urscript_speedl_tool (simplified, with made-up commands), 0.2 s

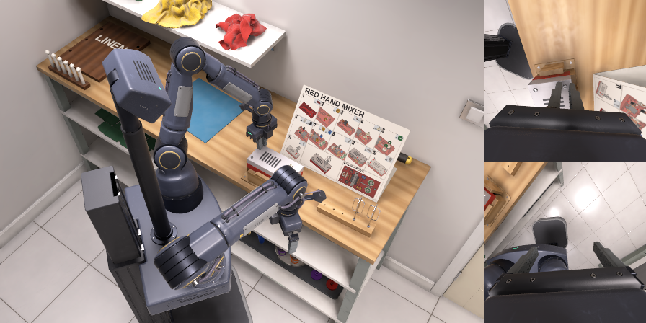R 89 1138 652, 0 100 0, 29 0 -96, 110. L 42 1349 1141, 0 100 0, 76 0 65, 14. Base. Camera 1484, -2 79 62, 100 2 0

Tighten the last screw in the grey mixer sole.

right: speedl(in_tool([0.000, 0.000, 0.000, 0.00, 0.00, 0.00]), a=5)
right: rq_move(0)
left: speedl(in_tool([-0.001, 0.000, 0.003, 0.01, 0.01, -1.52]), a=5)
left: rq_move(255)
set_base([0.000, 0.000, 0.00])
